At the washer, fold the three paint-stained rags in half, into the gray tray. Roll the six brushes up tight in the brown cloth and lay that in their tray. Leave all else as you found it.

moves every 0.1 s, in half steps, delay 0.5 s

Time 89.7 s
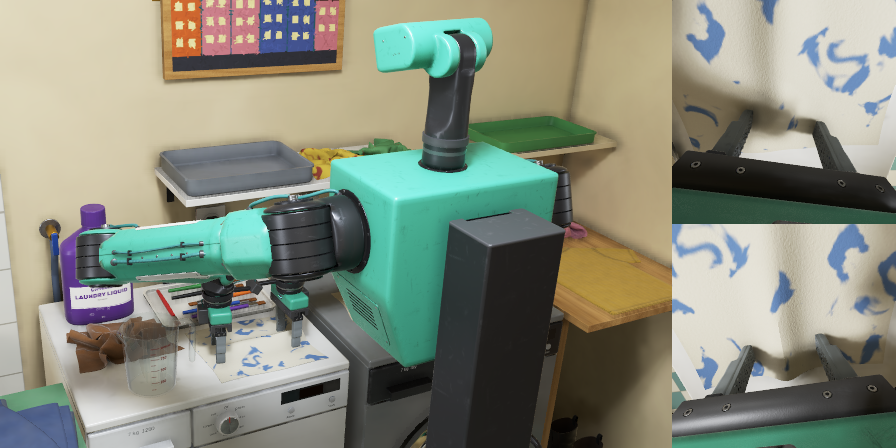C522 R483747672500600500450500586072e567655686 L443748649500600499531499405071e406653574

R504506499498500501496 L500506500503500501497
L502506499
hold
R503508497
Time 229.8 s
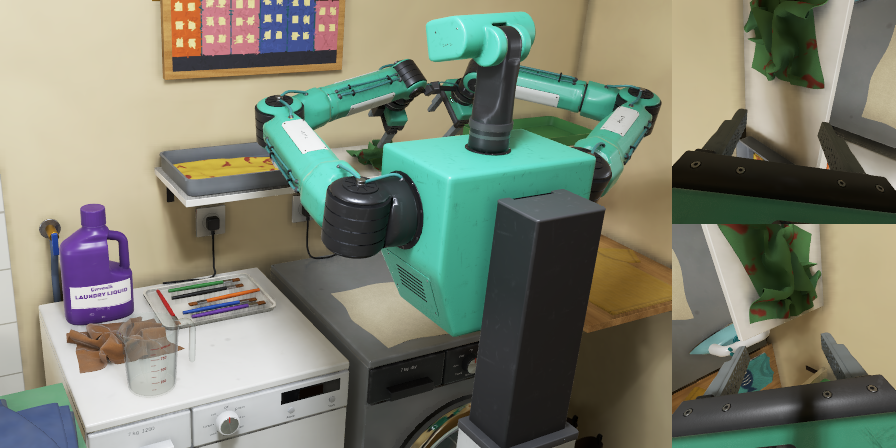C522 R575638772467575557463434565085e678606705 L531638748474575561528566430084e477609652

hold
hold
R497498497 L496498495
R494496496 L494498494
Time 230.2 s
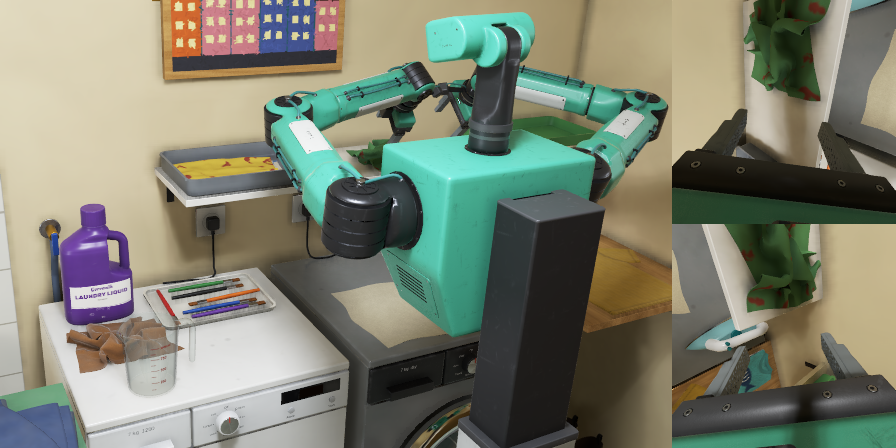C522 R578638773466574558463433564085e681608703 L535638749474575562528567431084e481609654

L494498496
R496496495
L499498496
hold
R499500496 L499500496
R498506494505500503500 L501506496505500503500
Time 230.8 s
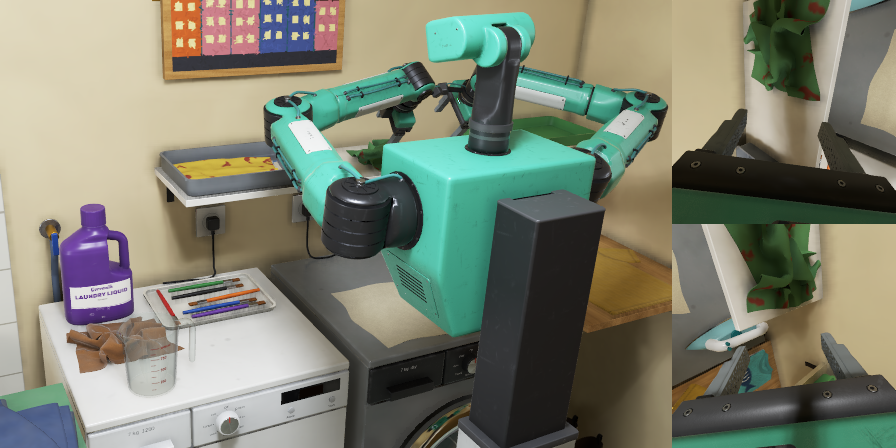C522 R578638773466574558463433564085e680608703 L535638749474574562528567431084e480609653

R498516492510500505496 L504516494512502505497
R496530489516498510500 L508530493519502507500
R494542483521496514500 L513542494524500509497
R496550480524494515497 L515548493526500510500
R496550480526494517494 L517550493528502510496e504528505
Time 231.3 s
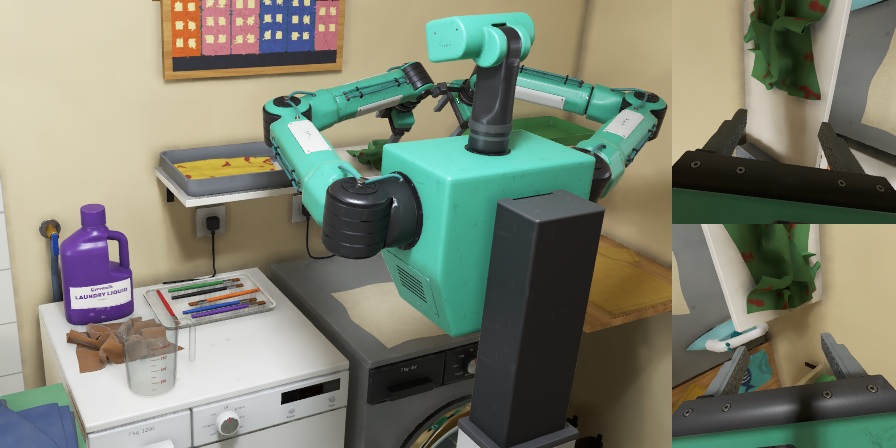C522 R577638773466574558463433564085e680608703 L535638749474574562528567431084e480610653

R493550479526494517500 L514550491531502511500e503526503
R491550480526494517497 L513550489531500511497
R493552479526494517500 L513550489529500512500
R494548481526496517500 L515546493528500510500
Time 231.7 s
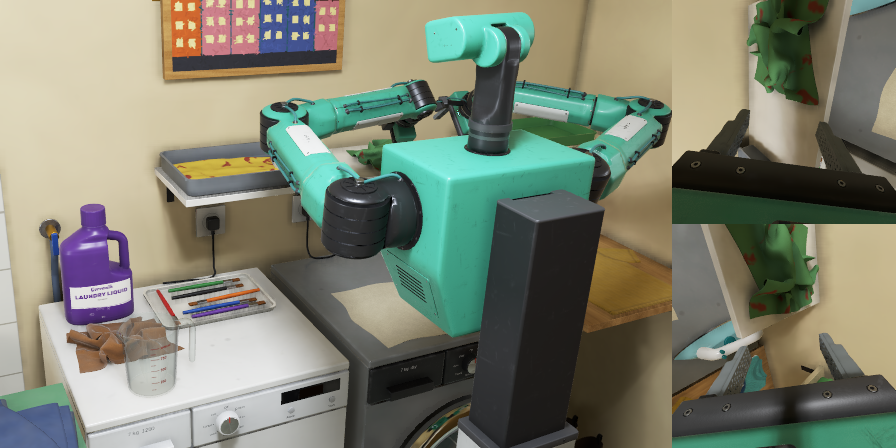C522 R577644771461565565467424556081e685613701 L536645748471565571524576440078e478613653

R492546488523496514500 L510546499524500509500
R488540495518496511500 L506542504519500507500
R483532507511498507500e482514516 L496536514
R480524515e475510521 L490528520504500501500
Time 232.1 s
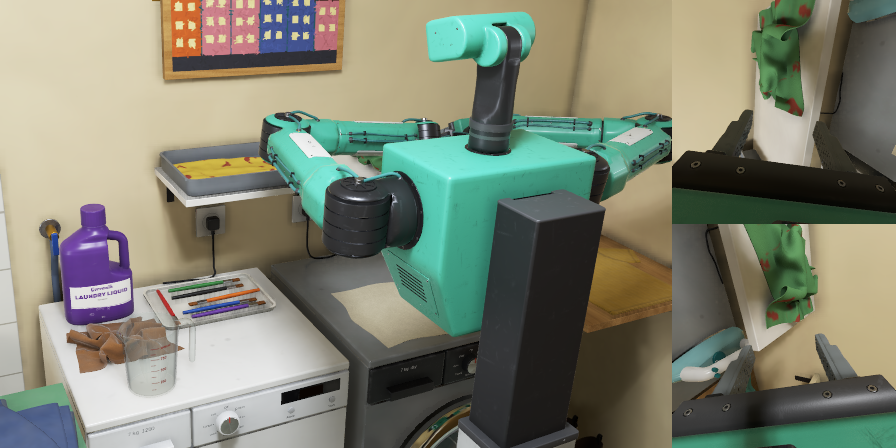C522 R576656768451546574475411539072e690621698 L539656747467545583516589458071e479619654

R480514521e473508521 L485518526
R480510523 L487510525
R480504523 L489506525
R480502523 L488500527
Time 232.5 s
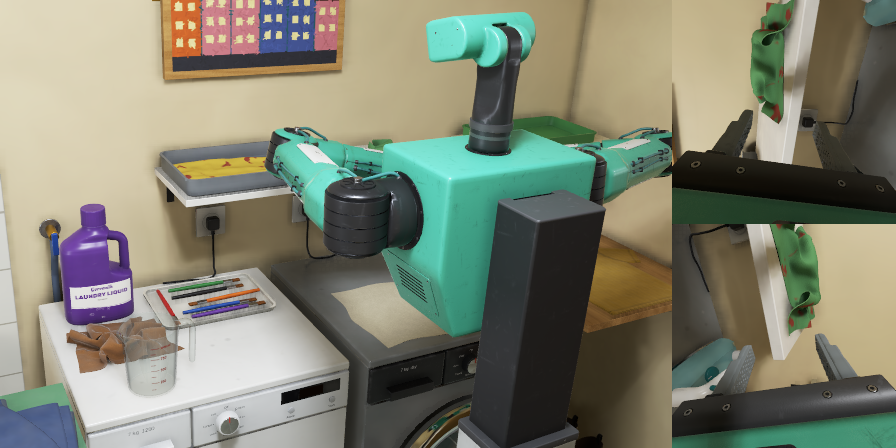C522 R574666766445528578484404523072e691628697 L542666748464528589510596474071e482627655

R482500523 L487500525
R481500521 L488500523e512498505
R486498515 L490500516
R492498507 L492498509
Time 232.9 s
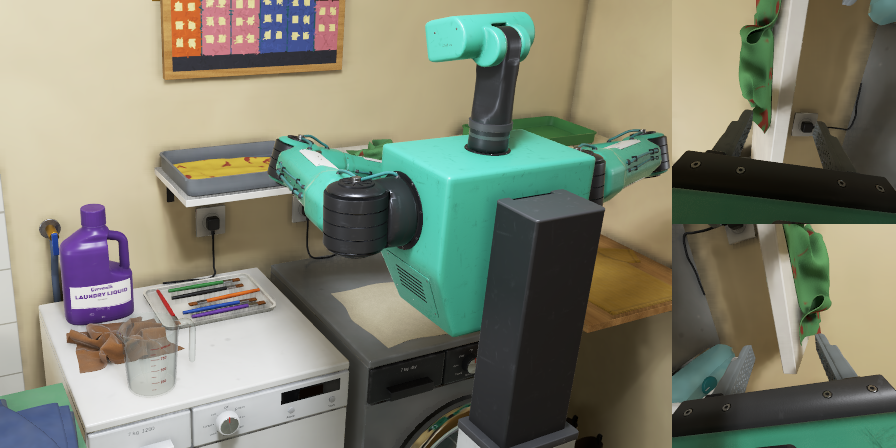C522 R570671770444526579485404521072e686630701 L540671753464526590510597476071e484631656

R496496501 L496498501
hold
hold
hold
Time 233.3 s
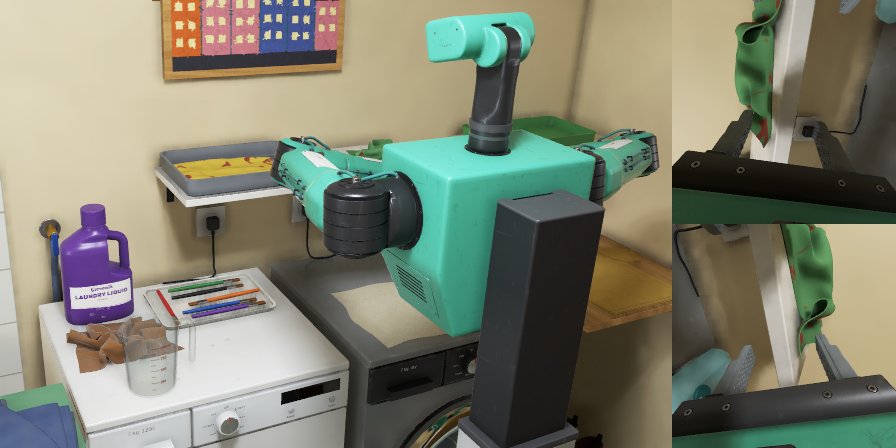C522 R566672776444526579485404522072e681631704 L537672759464526590510597476071e486631656

R499500498 L499502496
R499504496 L499504496
R499508496500498500500 L499508498
R499510496 L501510497
R499510498 L501510496
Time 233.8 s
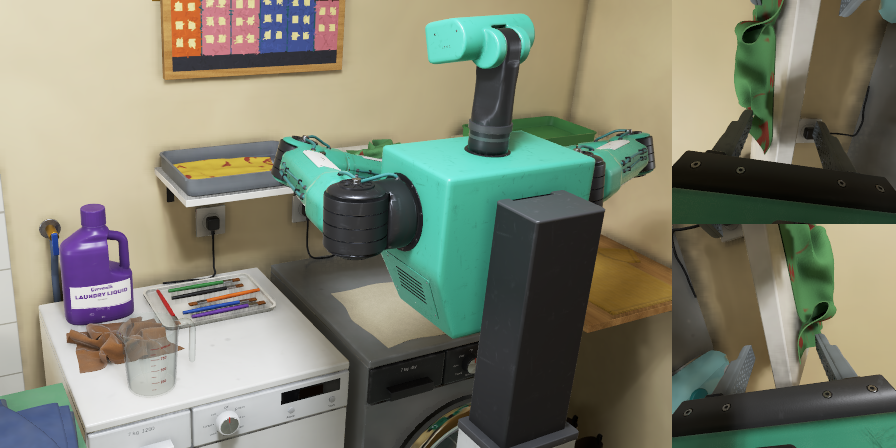C522 R565672777444526579485404521072e680631705 L536672761464526590510597476071e486631656

R499506496 L501506496
R499502496503500501500
hold
R501498497500500500500
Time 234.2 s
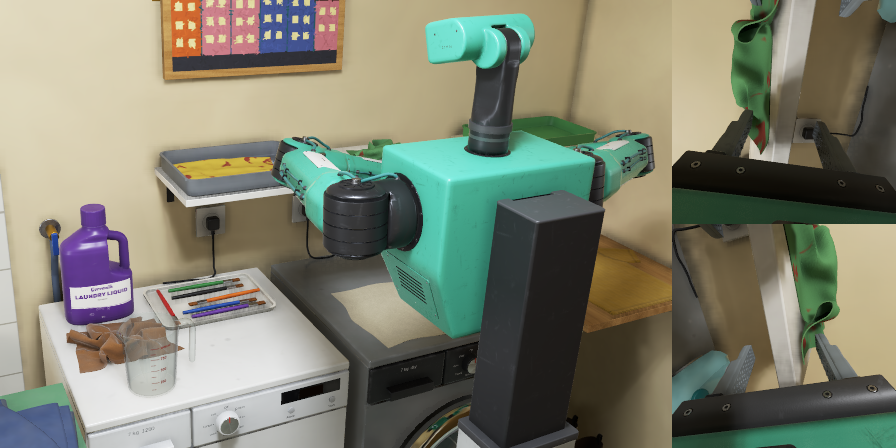C522 R565673777444526578485404521072e680632705 L536674761464526590510597476071e486632656

hold
hold
hold
R499500496
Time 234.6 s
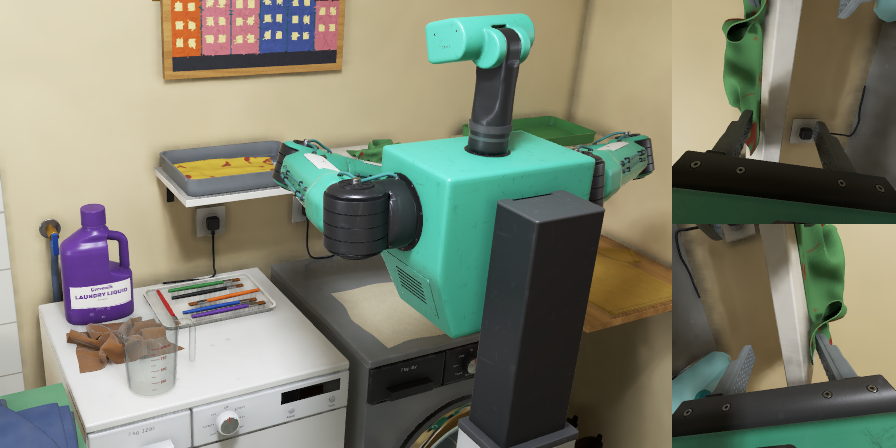C522 R565675777443526578485403521072e680633705 L537676761464526590510597476071e487633656

R499502496
R499502496
R499502496
R499504496
R499504498
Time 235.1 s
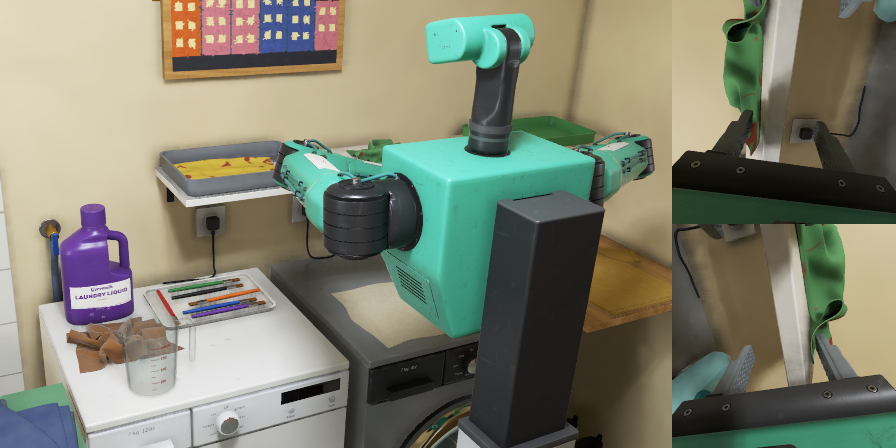C522 R565675777443526578485403521072e680633705 L537676761464526590510597476071e487633656

R499506496500500500497
hold
hold
R499506496
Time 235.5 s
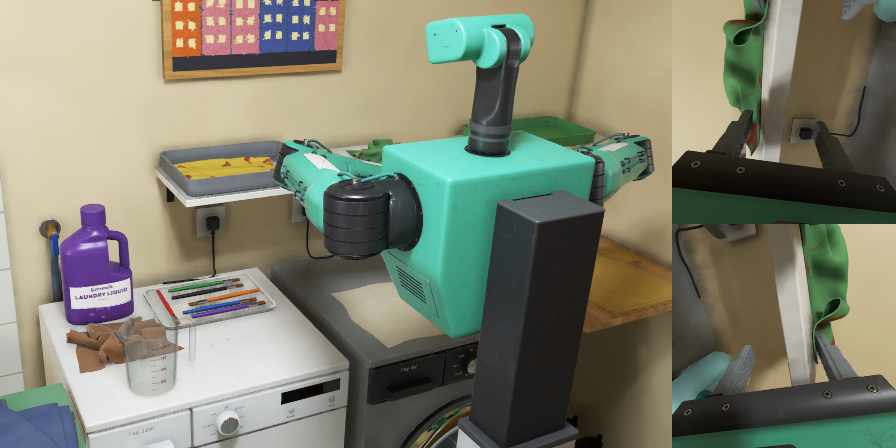C522 R565676777443526578485403521072e680634705 L537676761464526590510597476071e487633656

hold
hold
hold
hold
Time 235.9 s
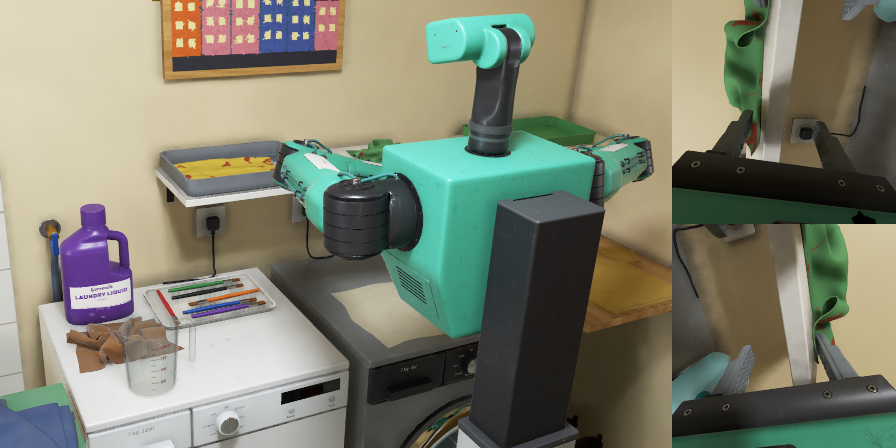C522 R565676777443524579486403520073e679634705 L537675761464526590510597476071e487633656

hold
L499500498
hold
L499502498
hold
L499502496
hold
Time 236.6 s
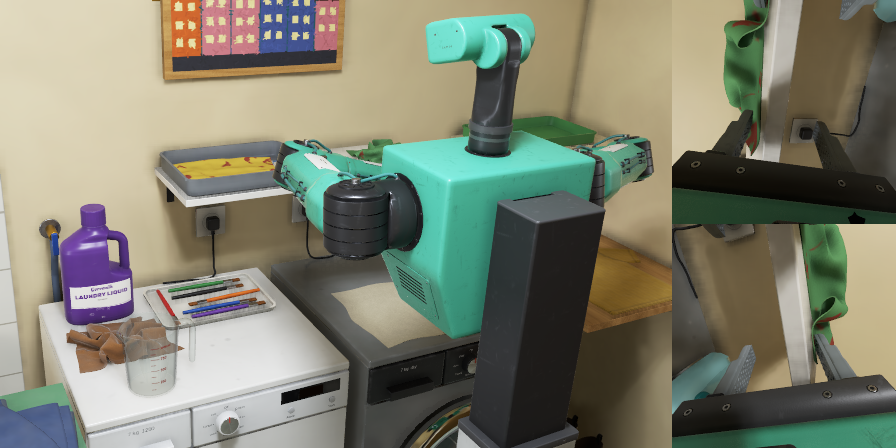C522 R565676778443524579486403519070e679634705 L537676761464526590510597476071e487633656

L497502499
hold
hold
hold
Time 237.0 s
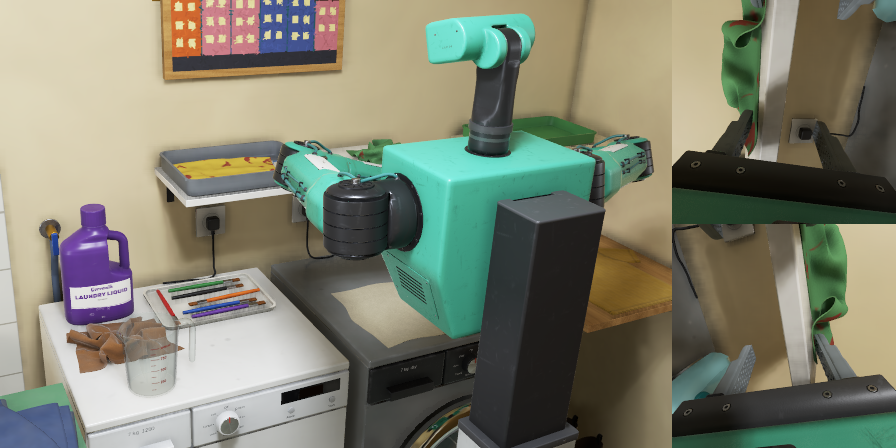C522 R565676778443524579486403519070e679634705 L537676761464526590510597476071e487634656

L500500494
L503500489
L505500484
L507500483
L505500484498500501500
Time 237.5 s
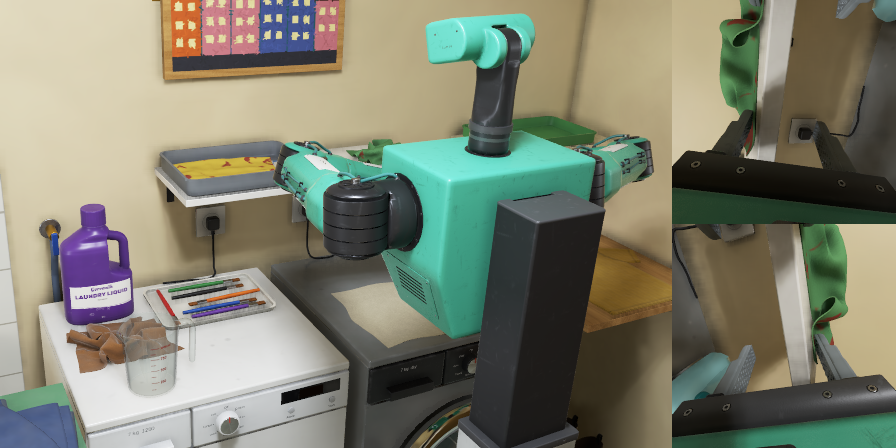C522 R565676778443524579486403519070e679634705 L537677761464526590510597476072e487634656

L505502484
L505500484
L505500484500500500497
L505502484
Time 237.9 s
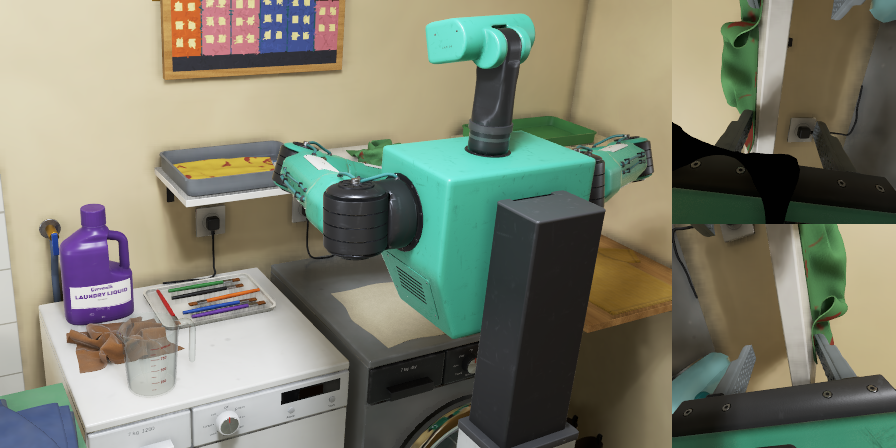C522 R565676778443524579486403519070e679634705 L538677759464525590510597476072e487634656

L505502484
L507502483
L507502483
L506502487
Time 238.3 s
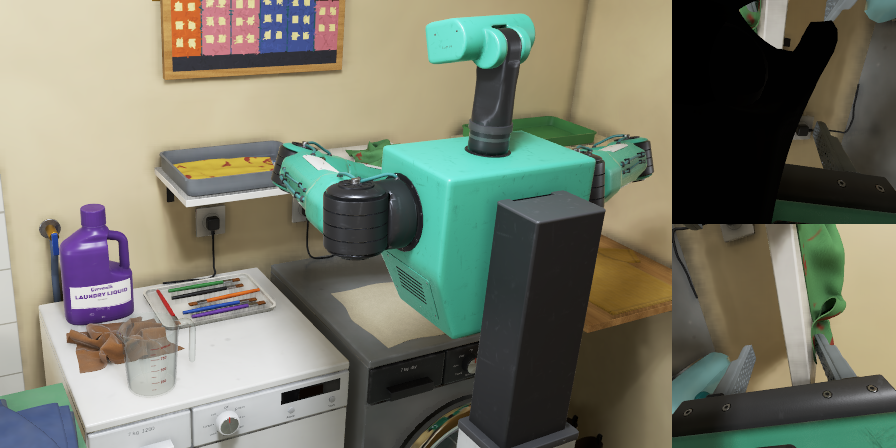C522 R565676778443524579486403519070e679634705 L539677756464526590509597476072e486634656

L502502493
hold
hold
hold
